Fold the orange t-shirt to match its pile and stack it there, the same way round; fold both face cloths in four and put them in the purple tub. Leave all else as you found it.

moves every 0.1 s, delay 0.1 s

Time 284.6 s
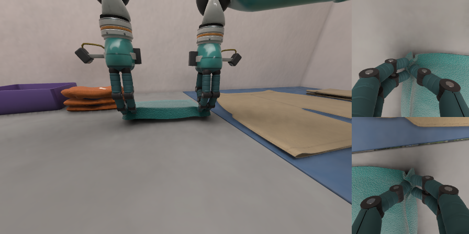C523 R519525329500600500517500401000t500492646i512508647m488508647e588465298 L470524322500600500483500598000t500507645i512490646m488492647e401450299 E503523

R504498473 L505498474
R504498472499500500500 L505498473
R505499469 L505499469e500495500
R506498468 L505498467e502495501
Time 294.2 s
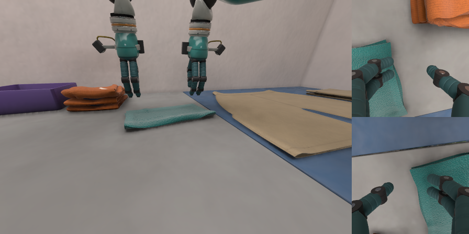C523 R514516356497598519514520403053t500464645i512534647m488534646e578461301 L466517349498598520485480597052t500535645i512466647m488466647e405448300 E503523

R500501500
hold
R501498499 L500499499500502500500t500498500i500502500m500502500
R505496497499500500500 L500497498499505501500t500493499i500505499m500505499
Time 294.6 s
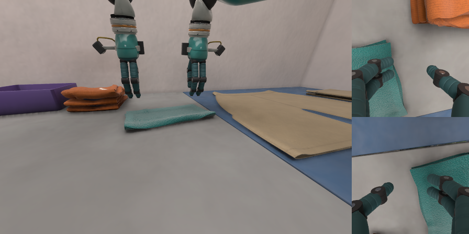C523 R514516356497598519514520403053t500464645i512534647m488534646e578461301 L466517349498598520485480597052t500535645i512466647m488466647e405448300 E503523

R508494494498500500500 L501496497498507501500t500497500i500502500m500502500
R510492493497500499500 L501496496498508501500t500501500m500499500
R512490492497500499500 L501496495497510501500
R512490491497500500500 L501495494497511500500i500499500m500499500
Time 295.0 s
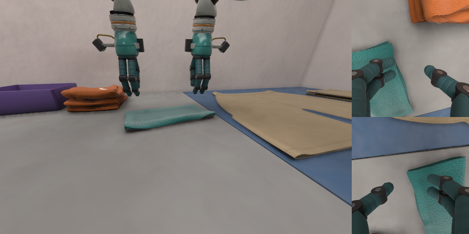C523 R517514354497599517515517403053t500464645i512534647m488534646e581460300 L467516347498598518495482598046t500532645i512468646m488469646e405447300 E503523

R514489489496501500500 L501495494497512500500
R516489488496500499500 L501496493496513501500
R518488487496500499500e516491493 L501497492496514501500
R520488486496500499500e517489492 L502497492496515501500
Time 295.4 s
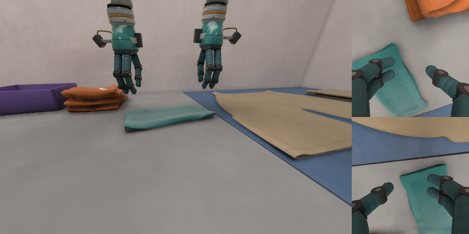C523 R524509349498599512514512402053t500464645i512534647m488534646e586457298 L467514345500599513513487598049t500533645i512467646m488468646e404447300 E503523

R521487485495500499500 L502497492495516501500
R521487484495500499500 L502498492495516501500
R522488483495500499500 L501500492495517502500
R524489483495501499500 L502500491495517502500
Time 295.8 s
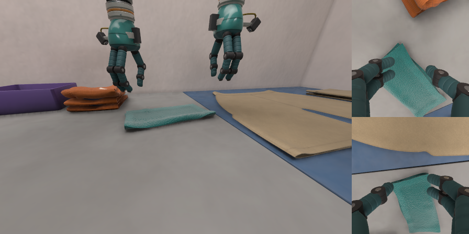C523 R533503342499600505515505401053t500464645i512534647m488534646e594453295 L468512341501600506536494593049t500533645i512467646m488468646e404447300 E503523

R525489482496501500500 L502500491497517501500e501499501
R524490481498502500500 L501501491499517499500e496498498
R525490481499504500500 L501502490500517499500e494500498
R526491480499504500500 L501505490501516499500e494503498
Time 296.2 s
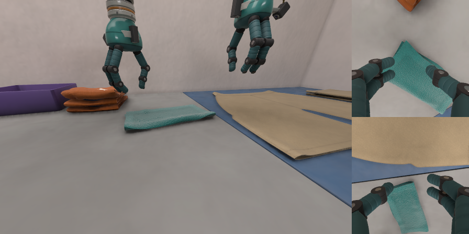C523 R543499334500600501513501401053t500464645i512534647m488534646e603451288 L468513337501600501560499580049t500533645i512467646m488468646e404448300 E503523

R525491481499503500500 L501506491501515498500e494503498
R525491481500503500500 L501507492501515498500e494503498
R524492481500504500500 L501508492501515499500
R524493482 L501508492501514499500
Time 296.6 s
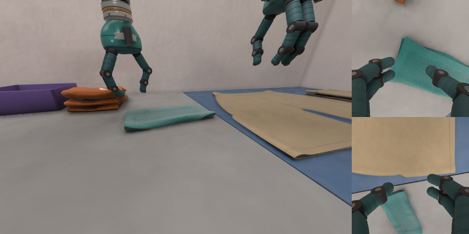C523 R553495326500600500508500400053t500464645i512534647m488534646e614449279 L469515333503600502575497566049t500533645i512467646m488468646e401449299 E503523

R522494483499503500500 L501508493501513499500
R520495484499503500500 L501508493501512499500
R519495485500502499500 L500508494501511499500
R518496487500502500500 L500508495500509499500
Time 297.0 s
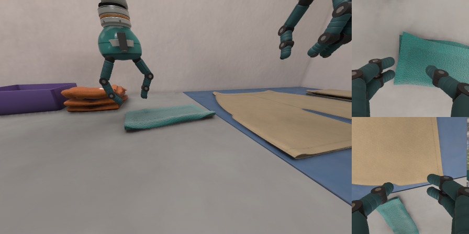C523 R565492318500600500502500400053t500464645i512534647m488534646e622447270 L470519329505600503589494546049t500533645i512467646m488468646e400450298 E503523

R515497489499502500500 L501507495500508499500
R513497490499502500500 L501506496501507500500
R509498493 L500504498501505500500
L500502499
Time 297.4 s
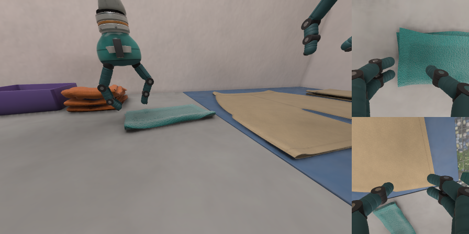C523 R572490312500600500499500400053t500464645i512534647m488534646e626446262 L470522327506600503594493534049t500533645i512467646m488468646e398452298 E503523

R501500500
hold
hold
L501503499
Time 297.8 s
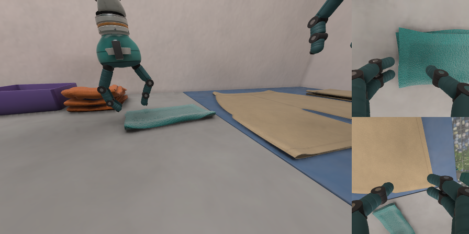C523 R573490312500600500499500400053t500464645i512534647m488534646e627446261 L470522327507600503594493532049t500533645i512467646m488468646e398452297 E503523

L501506500499500500500
L501509500
L500511500
L500512499
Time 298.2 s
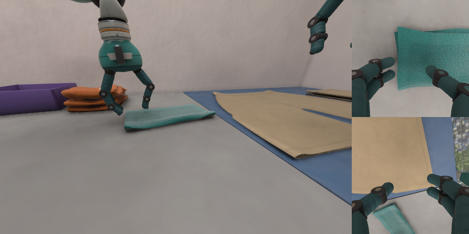C523 R573490312500600500499500400053t500464645i512534647m488534646e627446261 L470525327507600502594493532049t500533645i512467646m488468646e399454298 E503523

L501511500
L501509500
L500508500
hold
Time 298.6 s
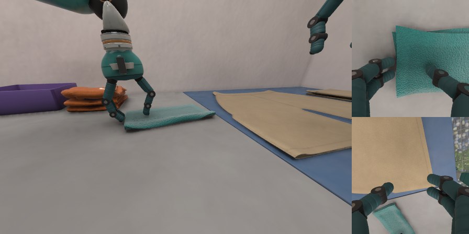C523 R573490312500600500499500400053t500464645i512534647m488534646e627446261 L470530327507600502594493532049t500533645i512467646m488468646e399456299 E503523

L500501500
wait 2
L500501500
L500502500
L500503500
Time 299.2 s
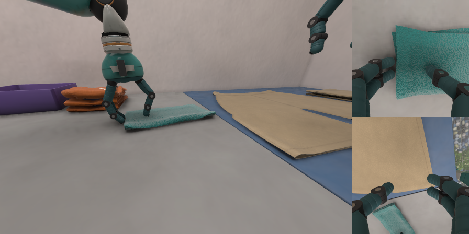C523 R573490312500600500499500400053t500464645i512534647m488534646e627446261 L470531327507600502594493532049t500533645i512467646m488468646e399457299 E503523

L500503500
L500503500
L500502500499500500500
Lt500501501
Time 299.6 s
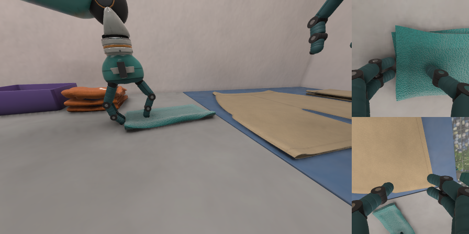C523 R573490312500600500499500400053t500464645i512534647m488534646e627446261 L470531327507600502594493532049t500533645i512467646m488468646e399457299 E503523

hold
hold
L501502500500500499500t500495500i500504500m500504500
L502503501
L503503501501500499500t500495500i500504500m500505500
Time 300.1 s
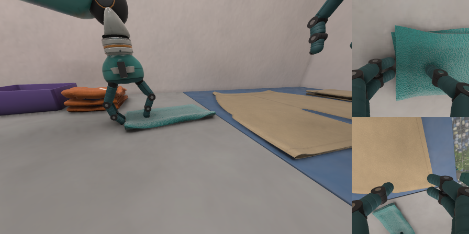C523 R573490312500600500499500400053t500464645i512534647m488534646e627446261 L471531327507600502594492532047t500532646i512468646m488468646e399457299 E503523

L503502501501500498500t500495500i500504500m500504500
L503502501t500495500i500504500m500504500
L503503501500500498500t500495500i500504500m500504500
L503502501501500497500t500495500i500504500m500504500
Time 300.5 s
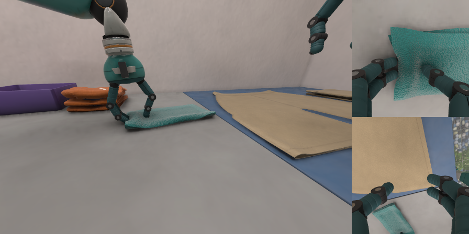C523 R573490312500600500499500400053t500464645i512534647m488534646e627446261 L472531327509600503594490532037t500527646i512472646m488473646e399458299 E503523

L502503501t500495500i500504500m500504500
L503503501501500498500t500495500i500504501m500504501
L503503501501500497500t500495500i500504501m500504501
L503503501t500495500i500504500m500504500
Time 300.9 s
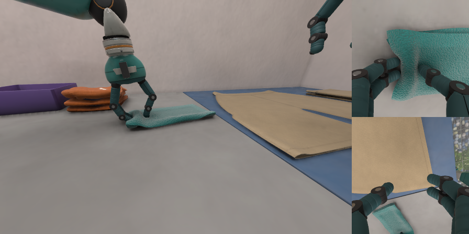C523 R573490312500600500499500400053t500464645i512534647m488534646e627446261 L473531328513599505594487532027t500521645i512476646m488477646e399458299 E503523

L503503501500500498500t500495500i500505500m500505500
L503502501501500498500t500495500m500505500
L503502501501500497500t500495500i500504500m500504500
L503502501t500495500i500504500m500505500
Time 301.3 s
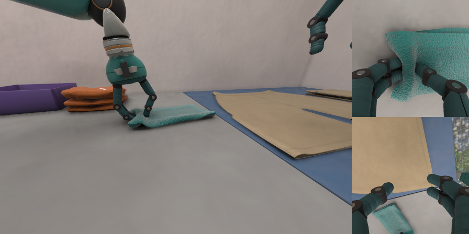C523 R573490312500600500499500400053t500464645i512534647m488534646e627446261 L475531328515599506593484532017t500515645i512480646m488482647e398459298 E503523

L503502501500500498500t500495500i500504500m500505500
Lt500494500i500505500m500505500
L501503500500500499500t500498499i500505500m500506499
Lt500499499i500506500m500507499
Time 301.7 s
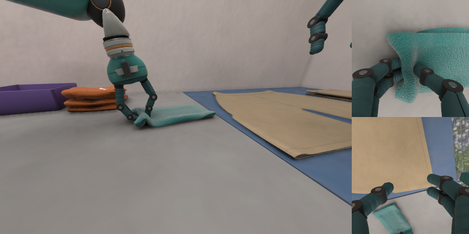C523 R573490312500600500499500400053t500464645i512534647m488534646e627446261 L476531329518598506593481532012t500512647i512482647m488484647e398459298 E503523

L500503500i500506499m500507499
L500502500i500506499m500507499
Li500507499m500507499
L500503500m500507499
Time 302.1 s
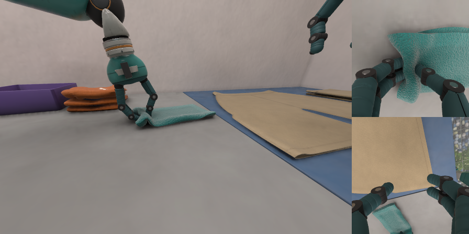C523 R573490312500600500499500400053t500464645i512534647m488534646e627446261 L476531329519598506593480532011t500515647i512485647m488487648e398459298 E503523

Li500507499m500503499
Li500507499
Li500507499
Lt500490496i500506497m500508497
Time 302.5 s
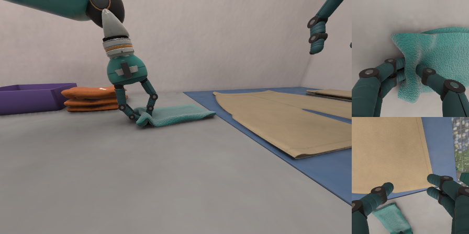C523 R573490312500600500499500400053t500464645i512534647m488534646e627446261 L476531329519598506593480532010t500516647i512489648m488488648e397459298 E503523

Lt500479490i500514493m500517493
Lt500470483i500522488m500524488
Lt500468482i500523488m500525487
hold
Lt500471483m500521489
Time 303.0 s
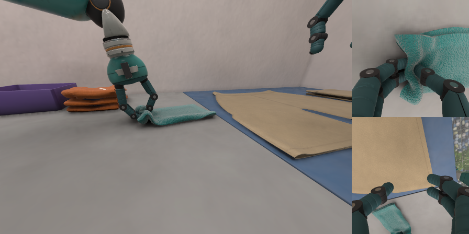C523 R573490312500600500499500400053t500464645i512534647m488534646e627446261 L476531329519598506593480532003t500513645i512492645m488493646e397459298 E503523

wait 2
L501497500
L503493500500499502500
L505489501499499503500
L506485502499500503500
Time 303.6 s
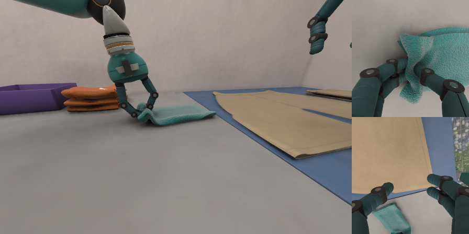C523 R573490312500600500499500400053t500464645i512534647m488534646e627446261 L477530329518598507593481532003t500513645i512492645m488494646e398458298 E503523

L508484503499500503500
L509484504499500504500
L511483504498500506500
L513484504497500507500
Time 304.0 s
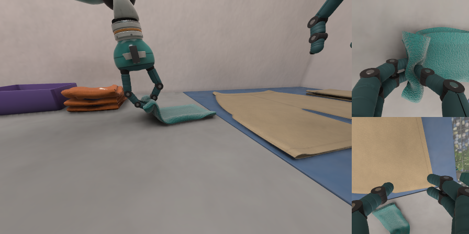C523 R573490312500600500499500400053t500464645i512534647m488534646e627446261 L480523330513599505593486533003t500512645i512492645m488494646e404455301 E503523

L514486504497500508500
L514489505497500508500
L515491505497500508500
L515493505498500508500
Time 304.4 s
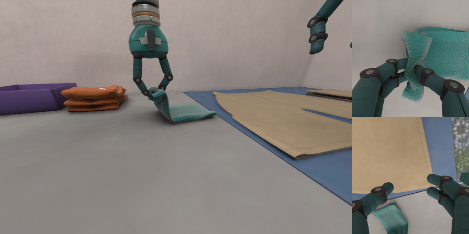C523 R573490312500600500499500400053t500464645i512534647m488534646e627446261 L485517332501600500594498533002t500512645i512492646m488494646e416452306 E503523

L513495504498500508500
L512496504498500507500
L511498503498500506500
L509499502499500504500
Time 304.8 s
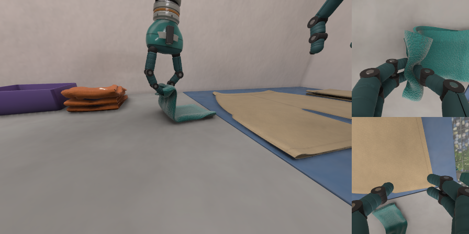C523 R573490312500600500499500400053t500464645i512534647m488534646e627446261 L491514334490599497594511533002t500512645i512492646m488493646e429450309 E503523

hold
L501500501
L500500501500500500500
hold
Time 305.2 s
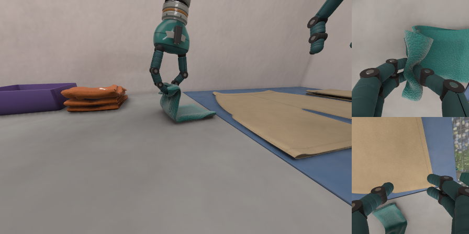C523 R573490312500600500499500400053t500464645i512534647m488534646e627446261 L493514335486599496593515533002t500512645i512491646m488493646e433450309 E503523

hold
L502501501499500502500
L505501502498500504500
L508502503498500505500
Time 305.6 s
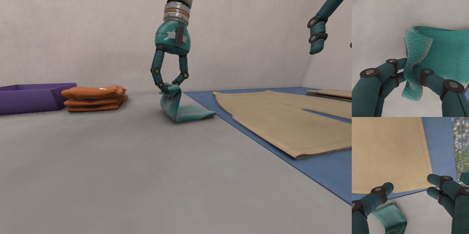C523 R573490312500600500499500400053t500464645i512534647m488534646e627446261 L494514335484599495593517533002t500512645i512491646m488493646e435450309 E503523

L509503504498501506500
L509504505498501507500
L511504505497500507500
L512505504497500508500
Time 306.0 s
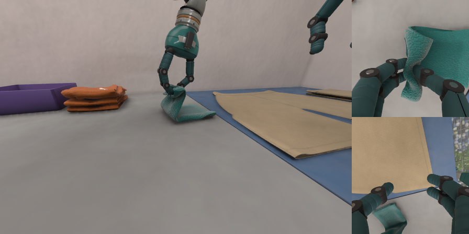C523 R573490312500600500499500400053t500464645i512534647m488534646e627446261 L498515337475596491591527531002t500511645i512491646m488493646e445451310 E503523

L511507504497500508500
L511508504498500507500
L510510504498500507500
L510511503498500507500
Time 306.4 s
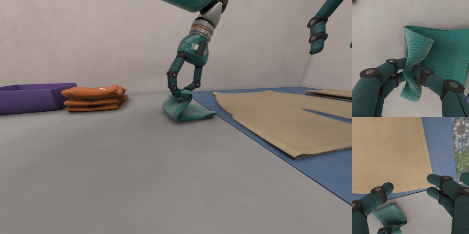C523 R573490312500600500499500400053t500464645i512534647m488534646e627446261 L502518339464592487587538530002t500511644i512491646m488493647e459455308 E503523

L509511503498500506500
L508511503499500505500
L507510502499500504500
L505509502499501504500
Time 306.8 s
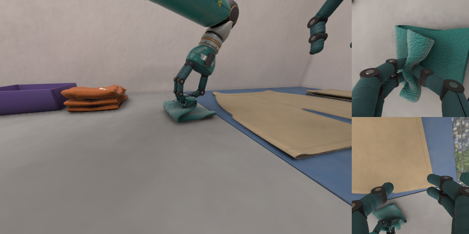C523 R573490312500600500499500400053t500464645i512534647m488534646e627446261 L506523340456588484584547529002t500511644i512491646m488492647e472460305 E503523

L504507502499501503500
L502504500500500502500
hold
hold
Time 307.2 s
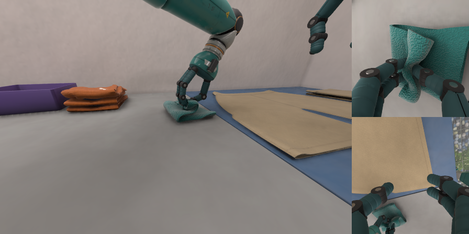C523 R573490312500600500499500400053t500464645i512534647m488534646e627446261 L507525340452586484582550528002t500511644i512491646m488492647e480464301 E503523

hold
L501500501501500496500t500474485i500521489
L502499502502500493500t500486492i500510494m500510493
L502498502502500492500t500509500i500488500m500487499
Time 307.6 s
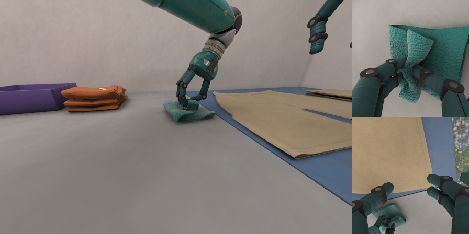C523 R573490312500600500499500400053t500464645i512534647m488534646e627446261 L507525341456588485584547529002t500511644i512491646m488492647e478464302 E503523

L502498501502500493500t500526501i500475500m500473500
L501498501503500493500t500530502i500471501m500472501
L502498501503500492500t500521501i500479500m500479500
L501498501502500492500t500508500i500491500m500491500
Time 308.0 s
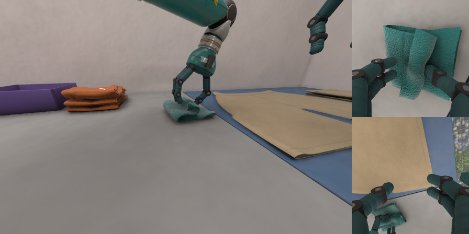C523 R573490312500600500499500400053t500464645i512534647m488534646e627446261 L509525341466593489588536530052t500536646i512466647m488467647e469460306 E503523

L501499500502499492500i500498500
L501499500503499492500
L501498501503500492500
L501498501503500492500
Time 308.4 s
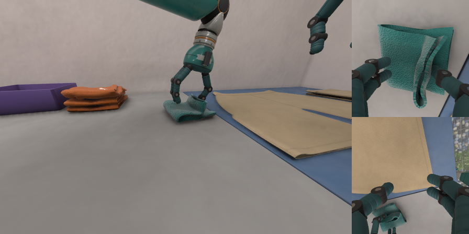C523 R573490312500600500499500400053t500464645i512534647m488534646e627446261 L509524341478597492592524532061t500540645i512462647m488462647e460458308 E503523

L501498501502500492500
L501498501502500492500
L501498500503500492500
L500498500503500492500e480495501
